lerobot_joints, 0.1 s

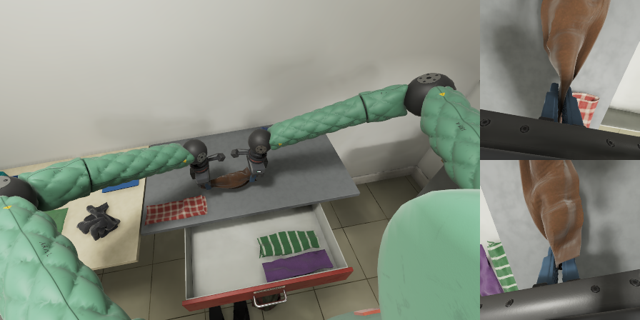R joints 86 31 -110 102 -97 59 -10, 734 -13 825, 2 19 -98, 99 -12 0, 8. L joints 93 39 -118 102 -92 61 -35, 757 168 825, -1 -6 -100, -99 13 0, 7. Torso joints 712. Base. Camera 145 148 1645, 64 -13 -75, -28 -96 -7
{"right_j1.pos": 86.0, "right_j2.pos": 30.8, "right_j3.pos": -109.5, "right_j4.pos": 102.3, "right_j5.pos": -97.1, "right_j6.pos": 58.9, "right_j7.pos": -10.0, "right_grip.pos": 7, "left_j1.pos": 92.8, "left_j2.pos": 39.3, "left_j3.pos": -118.3, "left_j4.pos": 101.8, "left_j5.pos": -92.2, "left_j6.pos": 60.7, "left_j7.pos": -35.1, "left_grip.pos": 7, "t1.pos": 711.7, "forward.pos": 0.0, "left.pos": 0.0, "turn_left.pos": 0.0}

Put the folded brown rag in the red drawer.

{"right_j1.pos": 86.0, "right_j2.pos": 30.3, "right_j3.pos": -109.5, "right_j4.pos": 105.0, "right_j5.pos": -98.6, "right_j6.pos": 59.4, "right_j7.pos": -6.5, "right_grip.pos": 6, "left_j1.pos": 93.3, "left_j2.pos": 41.9, "left_j3.pos": -118.7, "left_j4.pos": 105.5, "left_j5.pos": -93.6, "left_j6.pos": 60.9, "left_j7.pos": -33.8, "left_grip.pos": 6, "t1.pos": 711.6, "forward.pos": 0.0, "left.pos": 0.0, "turn_left.pos": 0.0}
